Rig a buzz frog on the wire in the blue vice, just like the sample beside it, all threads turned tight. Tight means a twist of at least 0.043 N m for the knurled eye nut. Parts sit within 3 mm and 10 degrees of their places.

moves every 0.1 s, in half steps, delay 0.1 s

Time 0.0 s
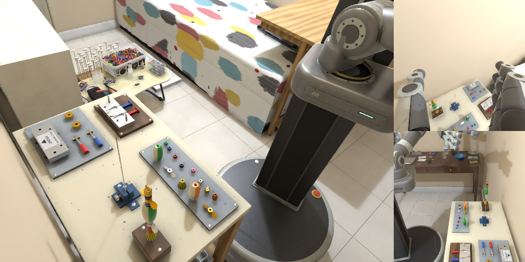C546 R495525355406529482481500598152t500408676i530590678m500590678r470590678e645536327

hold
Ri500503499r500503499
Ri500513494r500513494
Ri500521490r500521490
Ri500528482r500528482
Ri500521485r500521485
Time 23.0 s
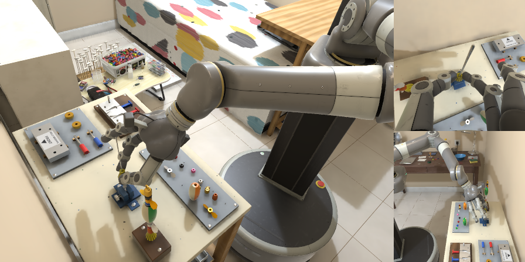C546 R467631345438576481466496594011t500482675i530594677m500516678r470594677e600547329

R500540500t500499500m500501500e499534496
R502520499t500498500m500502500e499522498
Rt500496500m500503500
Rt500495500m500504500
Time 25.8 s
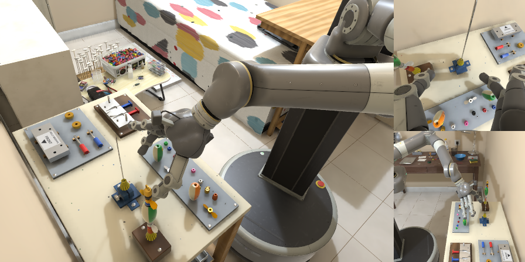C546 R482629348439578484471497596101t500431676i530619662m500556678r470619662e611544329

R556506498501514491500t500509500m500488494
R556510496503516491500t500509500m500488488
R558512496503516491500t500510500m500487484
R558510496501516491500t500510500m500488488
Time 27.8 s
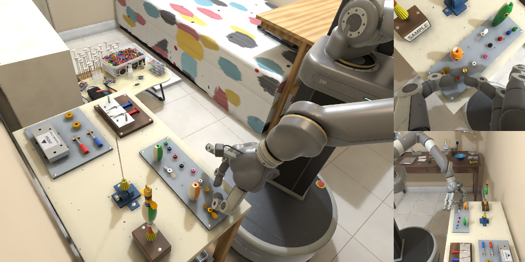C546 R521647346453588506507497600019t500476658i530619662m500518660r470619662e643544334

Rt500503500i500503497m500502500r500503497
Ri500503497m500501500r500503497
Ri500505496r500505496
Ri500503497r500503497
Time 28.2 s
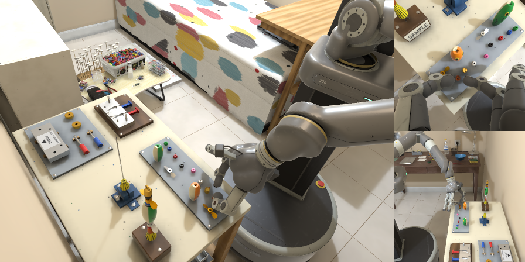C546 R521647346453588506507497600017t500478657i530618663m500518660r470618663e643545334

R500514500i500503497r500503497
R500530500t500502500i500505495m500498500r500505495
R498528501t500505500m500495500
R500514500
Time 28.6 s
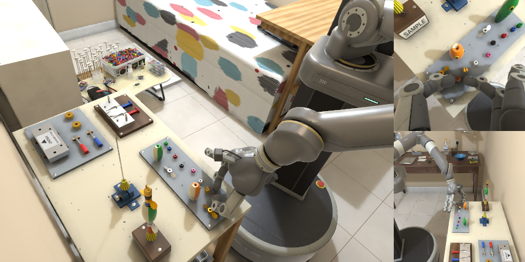C546 R521651346453588506507497600016t500479658i530618663m500518660r470618663e642547334

R500506500t500504500m500495500
R500502500t500504500i500506495m500495500r500506495
Rt500500501m500499500
Rt500500499i500504496m500498498r500504496
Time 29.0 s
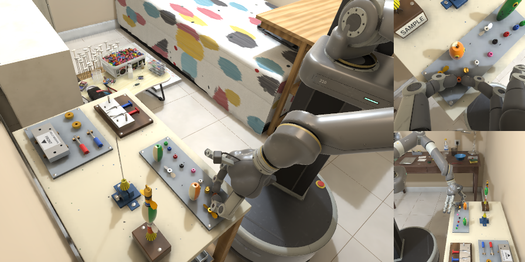C546 R521652346453588506507497600007t500483658i530621661m500513660r470621661e642548333

R500500500t500501498i500499501m500495497r500499501
R500494500t500503497i500493506m500493496r500493506
R500484500i500492506m500494497r500491507
R498466501t500505498i500492506m500494497r500491507
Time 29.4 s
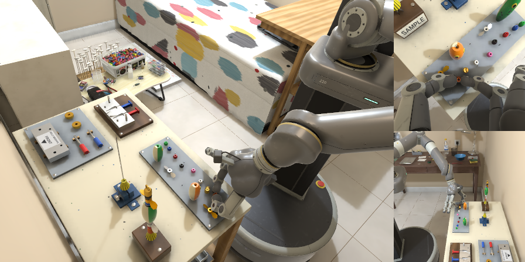C546 R521651346453588506507497600006t500483657i530620661m500512659r470619662e642548333

R496446499502498499500i500492506r500492506e505468509
R479428501502494499500i500492505r500493505
R460418501500488500500i500492505m500493497r500496503
R443420500500484500500i500492505
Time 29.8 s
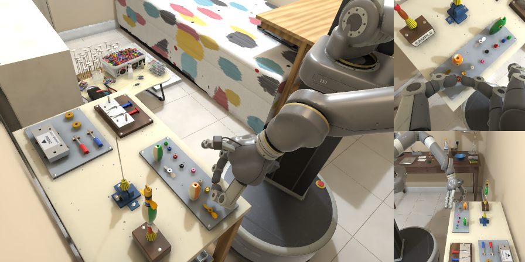C546 R518638346453588505503496600006t500483658i530610669m500512659r470609669e642540335

R432424499500480500500i500492505
R428428499500478500500i500492505
R428428499500478500500
R428428499500478500500
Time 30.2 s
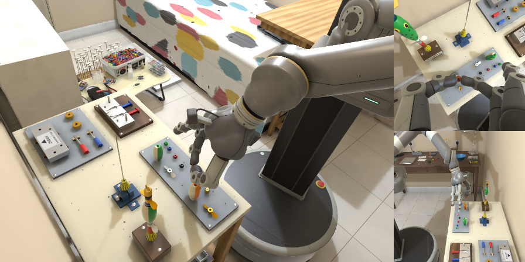C546 R503621345453588497487496599006t500483658i530601674m500512660r470608670e628525337

R428428499498478501500
R426428499499478503500
R426430499501478502500e434462524
R423440496500478500500e426468524
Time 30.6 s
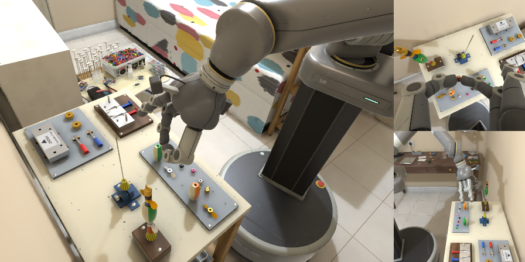C546 R487605345454588489470496595006t500483658i530599675m500512660r470608670e613513342

R421452497498476501500e418472527
R430470500498480501500e430482523
R451486499500486500500
R473498496500492500500
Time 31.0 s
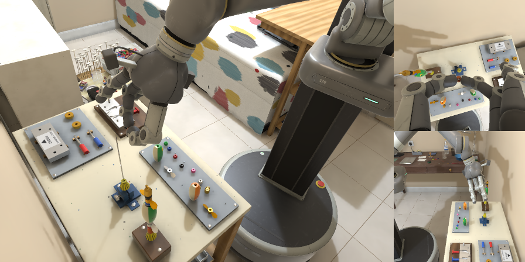C546 R471596345457588482456496590006t500483658i530599675m500512660r470608670e596507348

R487502498498496501500
R496504501
R500504500
R500504500501500502500
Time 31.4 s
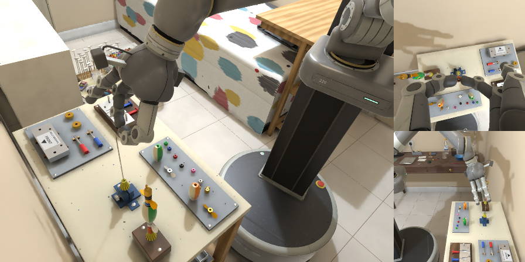C546 R468597345457588480453497588006t500483658i530599675m500512660r470608670e592507349

R500502500
hold
hold
R487504500
R475508502
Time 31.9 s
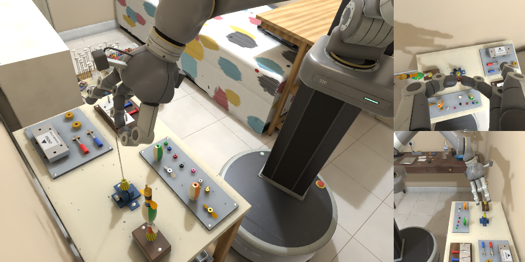C546 R468597344457588481453496588006t500483658i530599675m500512660r470608670e592507349

R482510502
R494506502
R500506500
R500512500
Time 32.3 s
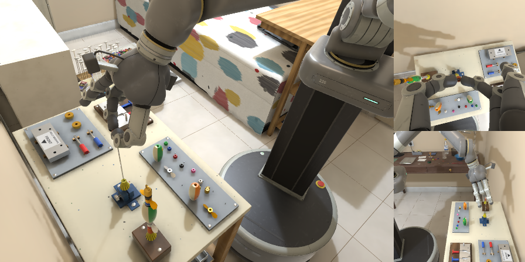C546 R465599345457588481453496588006t500483658i530599675m500512660r470608670e588509349

R500524500
R500534500
R500554500
R500570500
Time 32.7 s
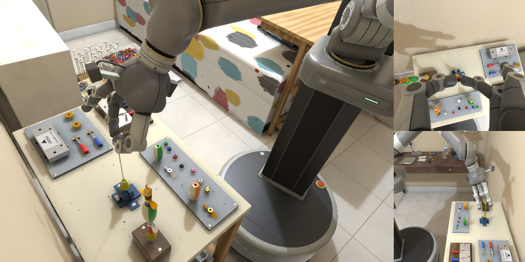C546 R465604345457588481453496588006t500483658i530599675m500512660r470608670e587511348

R501582502e481538481
R500586500
R500586500
R501580502t500504498m500495498
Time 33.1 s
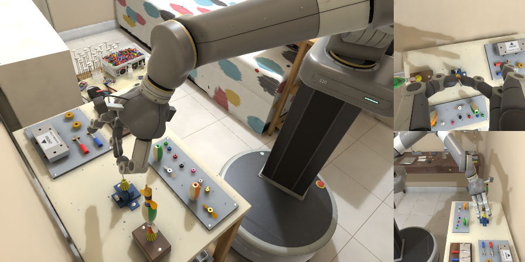C546 R464621344457588481453496588006t500483658i530599675m500512660r470608670e583518344

R501564502t500501499m500498499
R500544500t500499500m500501500
R500522500t500498500m500502500
Rt500496500m500504500
